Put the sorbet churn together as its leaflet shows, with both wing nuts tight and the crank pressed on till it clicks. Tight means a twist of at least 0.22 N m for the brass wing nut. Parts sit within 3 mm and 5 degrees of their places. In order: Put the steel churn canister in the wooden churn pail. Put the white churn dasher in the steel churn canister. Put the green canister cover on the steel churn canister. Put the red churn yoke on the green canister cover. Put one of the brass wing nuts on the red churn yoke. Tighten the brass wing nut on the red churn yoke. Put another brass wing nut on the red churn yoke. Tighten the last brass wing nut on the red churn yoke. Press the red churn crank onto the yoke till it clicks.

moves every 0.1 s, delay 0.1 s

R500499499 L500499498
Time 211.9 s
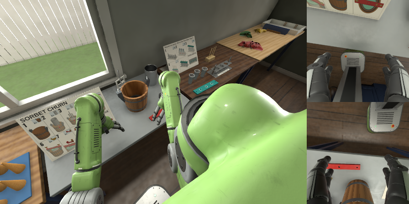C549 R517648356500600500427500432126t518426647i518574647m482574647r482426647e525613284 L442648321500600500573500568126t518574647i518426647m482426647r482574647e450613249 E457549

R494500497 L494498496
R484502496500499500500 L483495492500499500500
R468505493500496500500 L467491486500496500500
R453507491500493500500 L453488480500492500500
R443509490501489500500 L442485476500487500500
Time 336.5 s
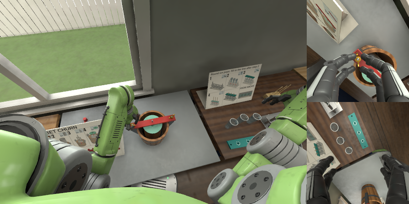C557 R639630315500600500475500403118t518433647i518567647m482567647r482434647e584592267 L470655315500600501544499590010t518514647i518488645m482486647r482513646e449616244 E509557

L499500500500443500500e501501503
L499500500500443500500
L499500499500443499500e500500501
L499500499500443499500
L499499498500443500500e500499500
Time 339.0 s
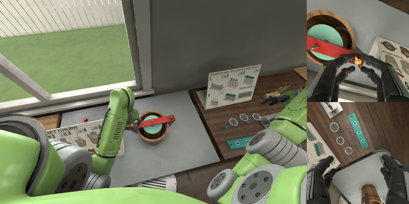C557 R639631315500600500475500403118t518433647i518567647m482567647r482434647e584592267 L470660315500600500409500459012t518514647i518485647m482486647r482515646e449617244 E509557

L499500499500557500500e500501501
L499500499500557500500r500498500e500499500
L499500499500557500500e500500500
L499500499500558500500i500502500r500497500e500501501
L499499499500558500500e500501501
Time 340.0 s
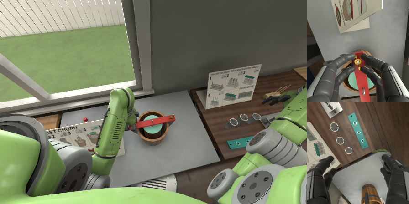C557 R639630315500600500475500403118t518433647i518567647m482567647r482434647e584592267 L470659315500600500509500600012t518514647i518486647m482486647r482514647e449617244 E509557

L499492499500526500500r500497499
L499487499500496500500
L499489499500468500500
L499495499500451500500i500500501r500501500
L499499499500444500500i500499501
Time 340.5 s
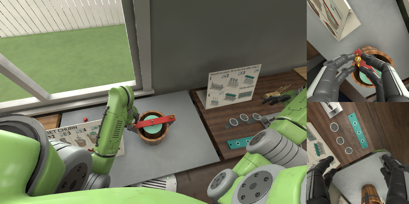C557 R639630315500600500475500403118t518433647i518567647m482567647r482434647e584592267 L470655315500600500533500594011t518514647i518487646m482486647r482512646e450616245 E509557

L499500500500443500500e501505502
L499500500500443500500e500500501
L499500499500443500500r500501500e500499500
L499500498500444500500e500500500
L498500499500443499500e500500500
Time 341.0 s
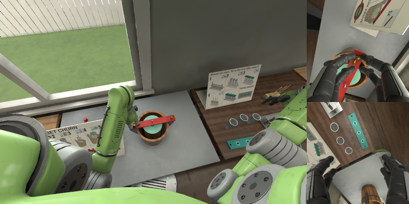C557 R639631315500600500475500403118t518433647i518567647m482567647r482434647e584592267 L470655315500600500436500576011t518514647i518486647m482486647r482514646e450619245 E509557

L498500499500443499500
L499500499500443500500e500500501
L500500499500443500500e500498500
L499500499500443500500e500498500
L499500499500443499500e500500500
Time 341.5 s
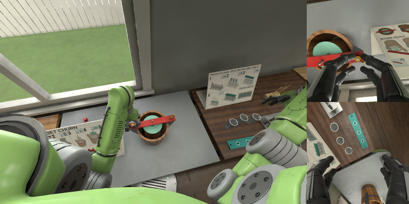C557 R639631315500600500475500403118t518433647i518567647m482567647r482434647e584592267 L470656315500600500401500483011t518514647i518486647m482486647r482514646e450619245 E509557

L499499499500443499500e500500501
L499499499500443500500e500501501
L498499499500447500500e500500501
L499500499500466500500
hold
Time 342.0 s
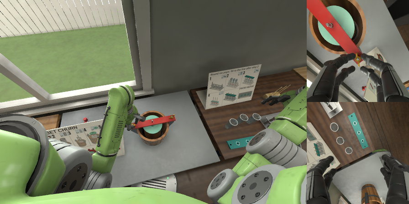C557 R639631315500600500475500403118t518433647i518567647m482567647r482434647e584592267 L470655315500600500463500407011t518514647i518486647m482486647r482514646e450619246 E509557

L499500499500498500500
hold
L499501499t500497500i500503500m500503500r500498500
L499507500t500495500i500505500m500506500r500495500
L499513500t500495500i500506500
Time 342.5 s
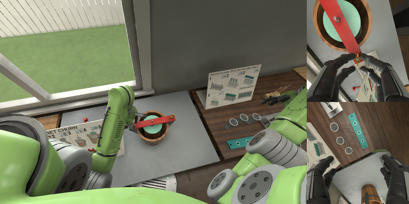C557 R639631315500600500475500403118t518433647i518567647m482567647r482434647e584592267 L470656315500600500474500403009t518512647i518488647m482487647r482513646e450620246 E509557

L499511499t500495500i500506500m500506500r500495500
L499505499501504500500t500499500i500506500m500506500r500495500
L499502499500519500500i500501499m500501499r500495500
L499502499500534500500t500490496i500512494m500512494r500488495
L498501499500532500500t500482491i500524486m500522487r500477487
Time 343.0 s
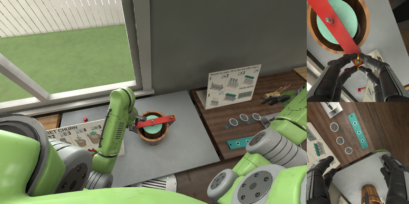C557 R639631315500600500475500403118t518433647i518567647m482567647r482434647e584592267 L470660316500600500457500410001t518509647i518492647m482492647r482509648e450622246 E509557

L498500499500523500500t500477486i500533479m500531480r500469479
L499500499500517500500t500478487e500493498
L499500499500516500500t500479488m500530481r500470481
L499499499500516500500
L499499499500518500500i500532480
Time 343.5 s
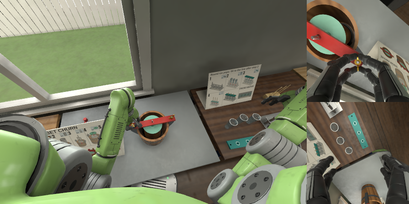C557 R639631315500600500475500403118t518433647i518567647m482567647r482434647e584592267 L470660315500600500426500433000t518506646i518493646m482494646r482507646e449620244 E509557

L499499499500528500500
L499499499500539500500
L499499499500545500500e500497500
L499499499500546500500e500501501
L499499499500546500500e500502501
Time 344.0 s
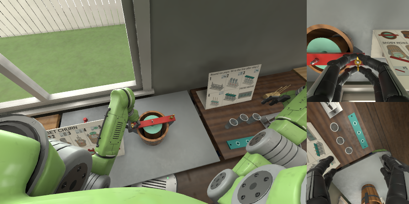C557 R639631315500600500475500403118t518433647i518567647m482567647r482434647e584592267 L470660315500600500401500489000t518506646i518492647m482495646r482508646e449617244 E509557

L499499499500544500500t500481489m500527483r500469480
L498499499500529500500
hold
L499500499500499500500i500535479m500524485r500466479
hold
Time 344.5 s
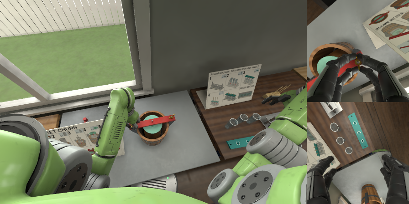C557 R639630315500600500475500403118t518433647i518567647m482567647r482434647e584592267 L470659315500600500407500537000t519504645i518490647m482497645r482511647e449616244 E509557

hold
hold
hold
L499499499500510500500e500501501
L499499499500518500500e500503501
L499500499500515500500
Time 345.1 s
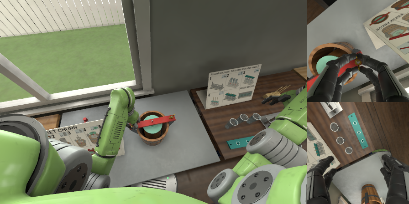C557 R639630315500600500475500403118t518433647i518567647m482567647r482434647e584592267 L470659315500600499408500538000t519504645i518490647m482497645r482511647e449616244 E509557

Lt500484490i500535478m500522486r500465479
hold
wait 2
L498499499
L498498499
hold
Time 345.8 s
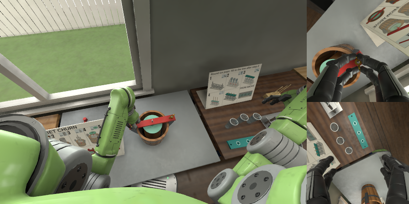C557 R639630315500600500475500403118t518433647i518567647m482567647r482434647e584591267 L470659315500600499412500548000t519504645i518490647m482498645r482512647e449617244 E509557

hold
L498497499t499488494i500529485m500516491r500472485
L498495499t500496498i500511496m500506497r500490496
L498488499t500501500i500500501m500499500r500501500e501497503
L497481501t500501500i500500499r500501500e502495506
L493478511501500500500t500502500i500500499m500499500r500501500e504494514
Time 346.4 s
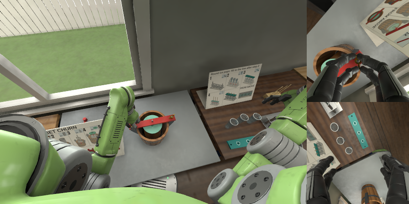C557 R639630315500600500475500403118t518433647i518567647m482567647r482434647e584591266 L470656315500600499413500549001t519504645i518487649m482497646r482513647e449616244 E509557

L486483522500496500500t500505500i500497499m500494500r500503500e507494524
L476491537500487500500t500511501i500492500m500487501r500508500e507496534
L467500546500478500500t500516501i500488499m500482501r500513499e505499540
L456511543500471500500t500519501i500484499m500480501r500517499
L447521533501467500500t500519501i500483500m500480501r500518500e494511527
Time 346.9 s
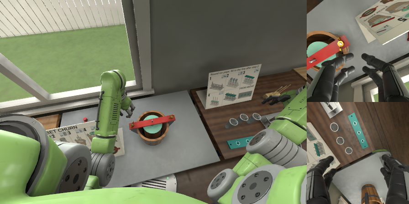C557 R639630315500600500475500403118t518433647i518567647m482567647r482434647e584592267 L459652332500600499404500528023t519519646i518480647m482482646r482522647e452614258 E509557

L441527522501464500500t500514500i500487500m500485500
L438528513502462501500r500506500
L436528509502460501500r500501500
L437529507501459501500
L437529508501458501500
